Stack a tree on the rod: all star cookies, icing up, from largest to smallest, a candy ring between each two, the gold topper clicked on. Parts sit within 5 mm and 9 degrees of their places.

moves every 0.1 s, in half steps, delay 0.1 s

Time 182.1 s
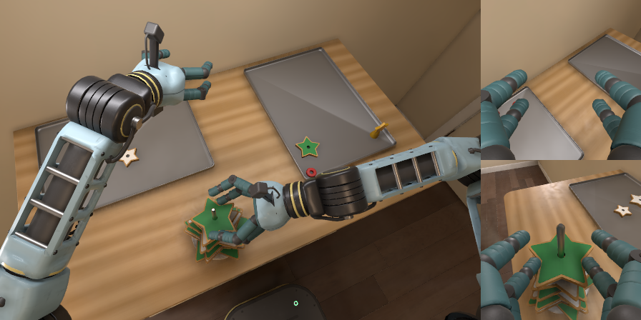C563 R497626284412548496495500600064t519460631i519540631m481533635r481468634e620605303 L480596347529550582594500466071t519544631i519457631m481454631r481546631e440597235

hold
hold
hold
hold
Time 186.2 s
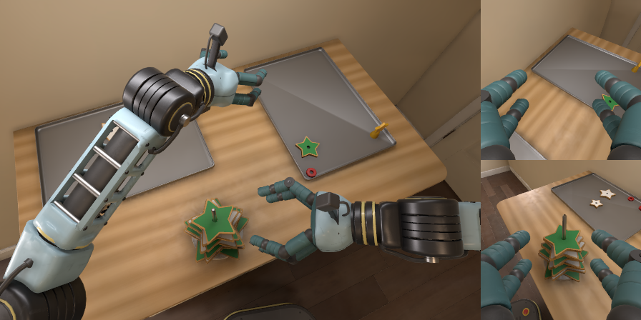C563 R518609277414548519521500598064t519460631i519540631m481543631r481457631e640597261 L509596345549550572582501443071t519544631i519457631m481454631r481546631e441597247

B481525443
B484520454
B488514467
B494507482
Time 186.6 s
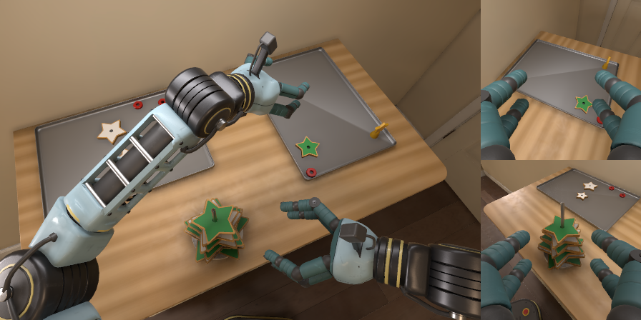C563 R524609271419548533538500592064t519460631i519540631m481543631r481457631e642597234 L527596339561550562571501430071t519544631i519457631m481454631r481546631e444597255

hold
hold
hold
hold
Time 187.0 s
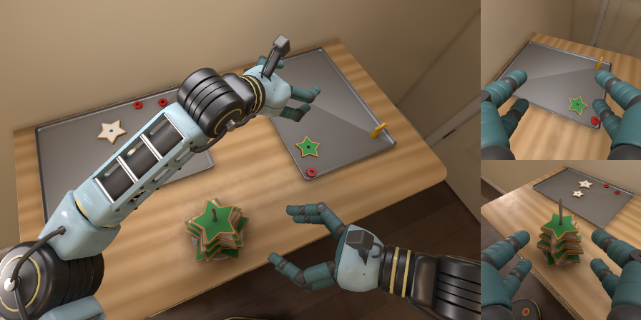C563 R526610270420548536541500591064t519460631i519540631m481543631r481457631e642597229 L531596338563550560569500427071t519544631i519457631m481454631r481546631e444597256

hold
hold
hold
hold
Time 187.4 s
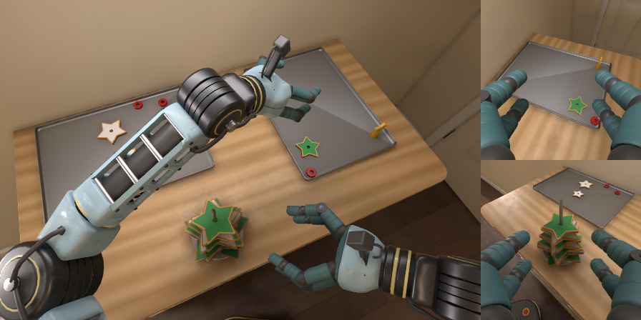C563 R526609270420548536541500591064t519460631i519540631m481543631r481457631e642597229 L530596338563550560569501427071t519544631i519457631m481454631r481546631e444597256

R500504497 L500504497
R500516497e500518500 L500516497e501518501
R500534497e500536500 L500534497e501534501
R500550497e500550500 L500550497e501548501
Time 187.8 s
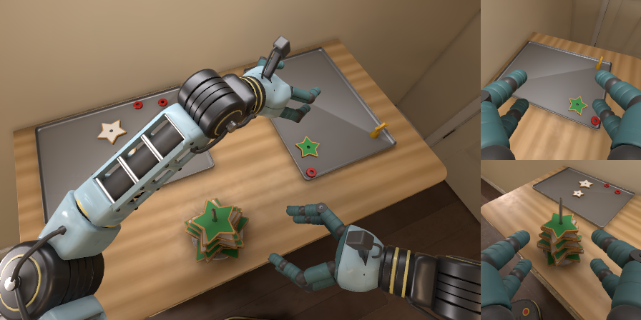C563 R526610270420548536541500591064t519460631i519540631m481543631r481457631e642598229 L531597338563550560569501427071t519544631i519457631m481454631r481546631e444598256

R499556499e500554500 L500554497e501554501
R500550497e499552501 L500548497e504554501
R500534497e499542501 L500534497e504544501
R500516497
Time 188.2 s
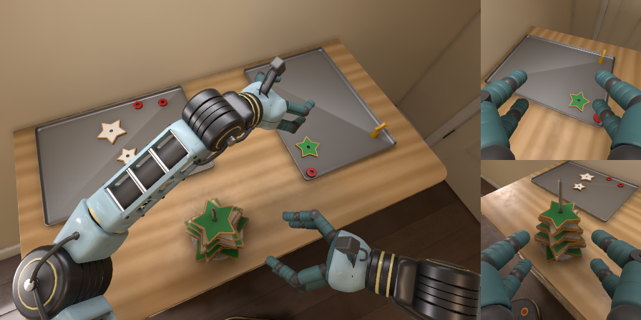C563 R526620270420548536541500591064t519460631i519540631m481543631r481457631e642607229 L531607338563550560569500427071t519544631i519457631m481454631r481546631e444607256

hold
hold
hold
hold
L482508507500494500500t500490500i500510500m500510500r500491500
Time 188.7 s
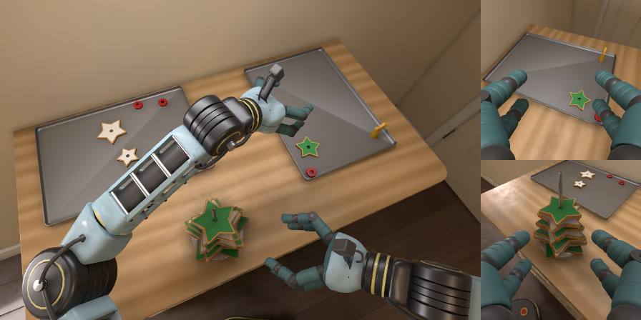C563 R526622270420548536541500591064t519460631i519540631m481543631r481457631e642610229 L531609338563550560569501427071t519544631i519457631m481454631r481546631e444610256

L459518518501486499500t500488500i500512500m500512500r500489500
L433532532501478499500t500488500i500512500m500512500r500489500
L412542542501472499500t500490500i500511500m500512500r500489500
L403548547501468499500t500495500i500505500m500510500r500489500
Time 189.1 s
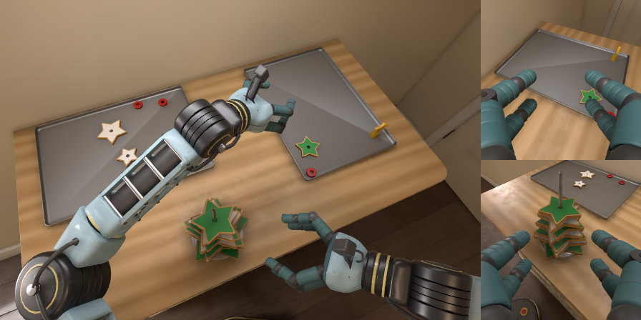C563 R526622270420548536541500591064t519460631i519540631m481543631r481457631e642610229 L523613342558549566575500434048t519532631i519468631m481465631r481536631e441611255

L399550549501466499500t500496500i500505500m500505500r500495500
L399550549503466500500m500504500r500495500
L399550549503466500500t500495499i500506499m500506499r500495499
L399550549503466500500t500499500i500501500m500501500r500498500
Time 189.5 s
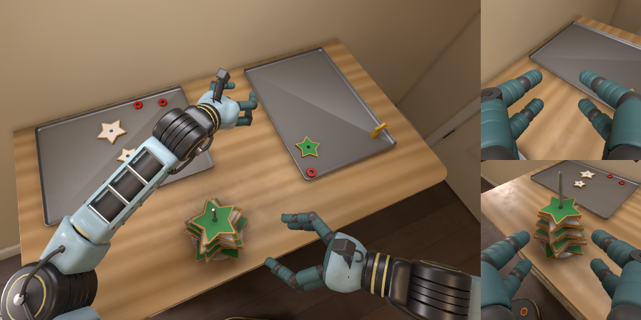C563 R526622270420548536541500591064t519460631i519540631m481543631r481457631e642610229 L504622351543548576587500450037t519527631i519473631m481472631r481528631e436615251

L401550550503466500500m500501500r500499500
L401550550503466500500
L401550550503466500500
L401550550503464500500
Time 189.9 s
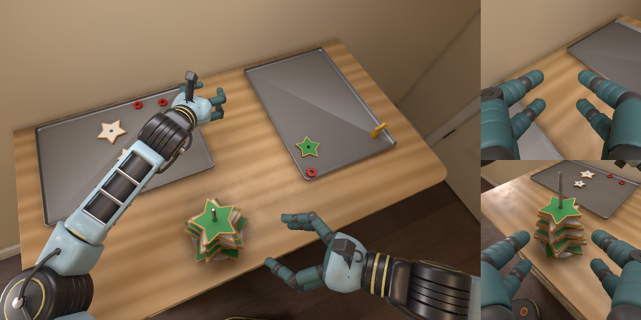C563 R526622270420548536541500591064t519460631i519540631m481543631r481457631e642610229 L486631361527547584595500469035t519526631i519474631m481474631r481526631e433618249

L401548550503464500500
L402548549503466500500
L402548549503466500500
L402548549503466500500
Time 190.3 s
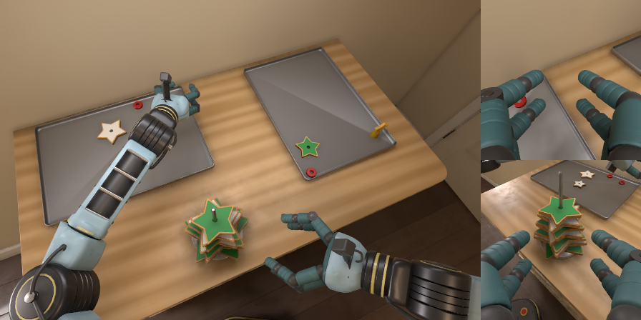C563 R526622270420548536541500591064t519460631i519540631m481543631r481457631e642610229 L467640370509546589599500490036t519526631i519474631m481474631r481526631e434621250

L406546547503466500500
L422538538503472500500
L443528528503478500500
L467516515
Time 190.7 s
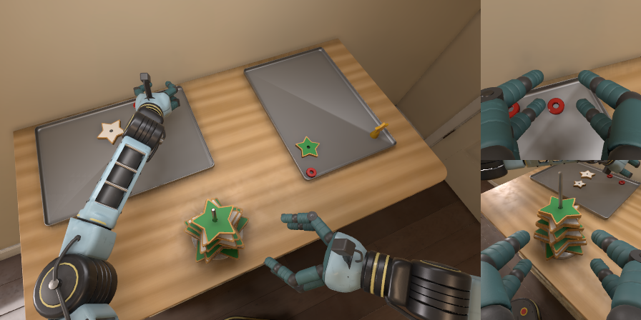C563 R526622270420548536541500591064t519460631i519540631m481543631r481457631e642609229 L452647378494545589600500507036t519526631i519474631m481474631r481526631e440624253

hold
hold
hold
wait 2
L503496497
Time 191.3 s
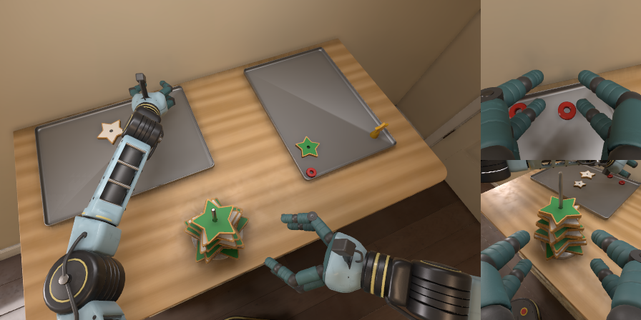C563 R526622270420548536541500591064t519460631i519540631m481543631r481457631e642610229 L448650380489544589599500512036t519526631i519474631m481474631r481526631e443624255

L506494497
hold
hold
hold
L504512504
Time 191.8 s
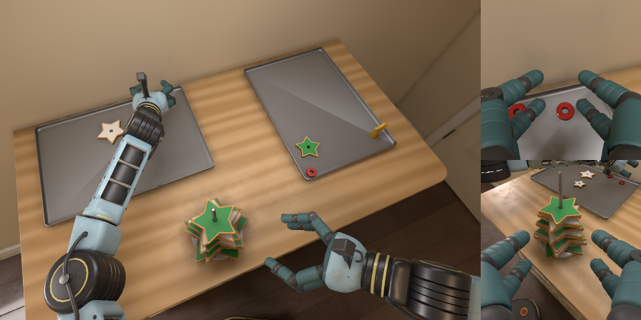C563 R526622270420548536541500591064t519460631i519540631m481543631r481457631e642610229 L449649380489544589599500512036t519526631i519474631m481474631r481526631e443624255

L508528509
L511538511
L510536510
L507530504
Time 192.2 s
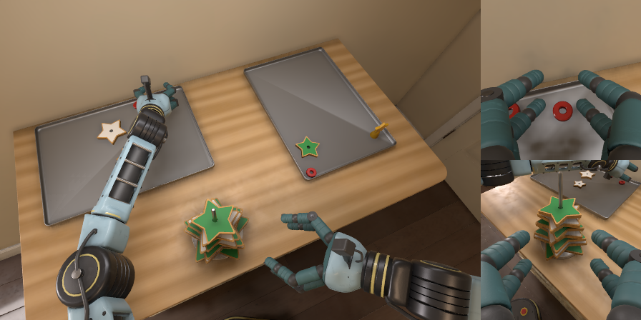C563 R526622270420548536541500591064t519460631i519540631m481543631r481457631e642610229 L450654382490544589599500512036t519526631i519474631m481474631r481526631e446626256

L503524500
L501516496
hold
L501500496
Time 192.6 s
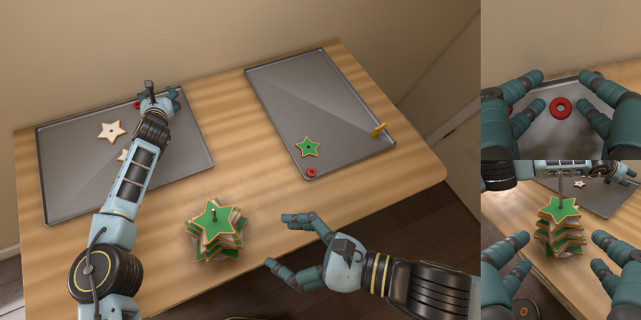C563 R526622270420548536541500591064t519460631i519540631m481543631r481457631e642610229 L450659383490544589599500512036t519526631i519474631m481474631r481526631e450627257

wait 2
Lm500505500r500495500
Lm500503501r500497501
Lm500503501r500497501
Lm500503501r500497501
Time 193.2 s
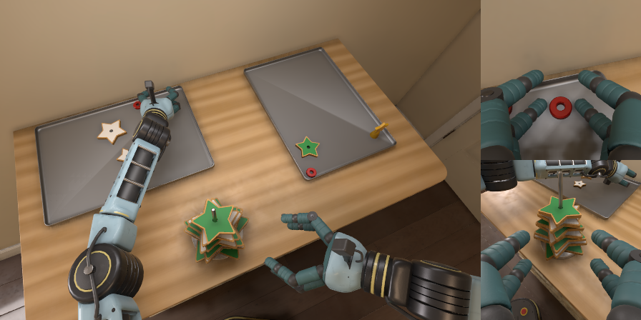C563 R526622270420548536541500591064t519460631i519540631m481543631r481457631e642610229 L450659383489544589599500512036t519526631i519474631m481476631r481524631e450627257

Lm500504501r500496501
Lm500504500r500495500
Lm500505500r500495500
Lm500505500r500494499
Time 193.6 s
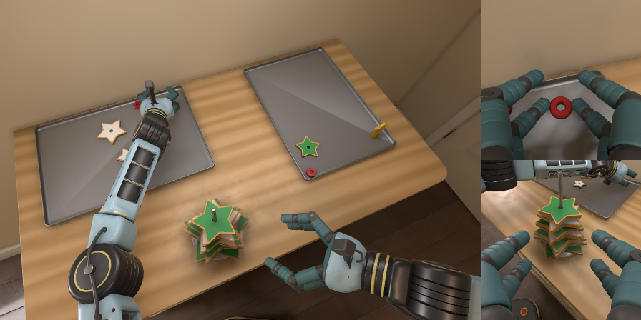C563 R526622270420548536541500591064t519460631i519540631m481543631r481457631e642610229 L450659383489544589599500512036t519526631i519474631m481480633r481520633e450627257

Lr500494499
hold
Lm500505499
hold
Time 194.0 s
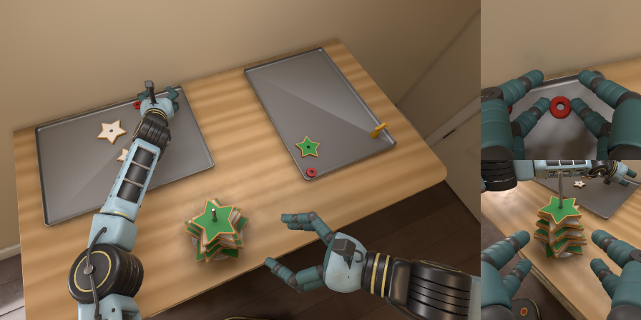C563 R526622270420548536541500591064t519460631i519540631m481543631r481457631e642610229 L450659383489544589599500512036t519526631i519474631m481480633r481519633e450627257

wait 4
L500498494
hold
hold
hold
L501476496
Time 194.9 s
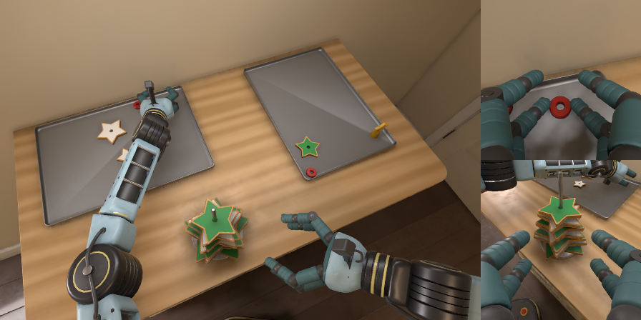C563 R526622270420548536541500591064t519460631i519540631m481543631r481457631e642610229 L450659383489544589599500512036t519526631i519474631m481480633r481519633e449627257

L503454494
L504434484500506500500
L510430470500512500500
L516434445500524500500
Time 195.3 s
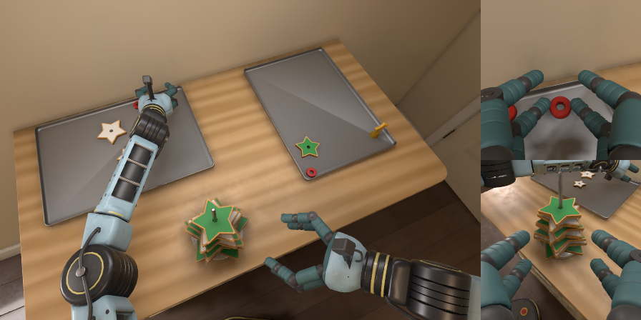C563 R526622270420548536541500591064t519460631i519540631m481543631r481457631e642610229 L450653382490544589599500511036t519526631i519474631m481480633r481519633e447625257

L523444424500534500500e407480446
L526454410500542500500
L528458405500544500500
L530458405500546500500
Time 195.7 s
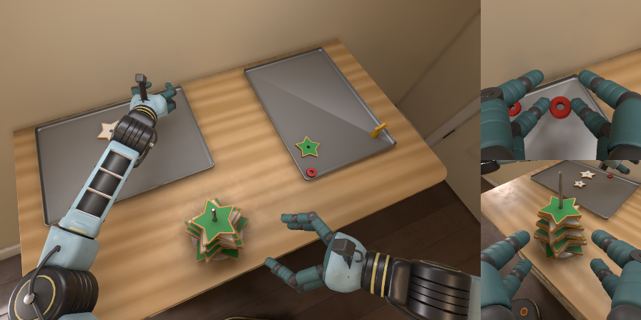C563 R526622270420548536541500591064t519460631i519540631m481543631r481457631e642610229 L454642371506544590600500494036t519526631i519474631m481480633r481519633e431622248

L530458405499546499500
L532458407499546499500
L532458407499546499500
L532458407500546500500
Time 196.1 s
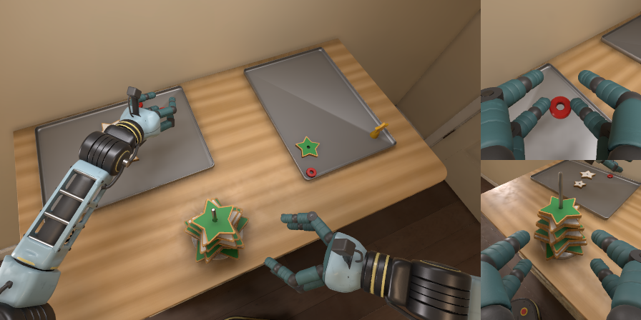C563 R526622270420548536541500591064t519460631i519540631m481543631r481457631e642610229 L459635355529544585595500468036t519526631i519474631m481480633r481519633e420619236

L529458407500546500500
L530458408500546500500
L530458408499546499500
L532456407499546499500
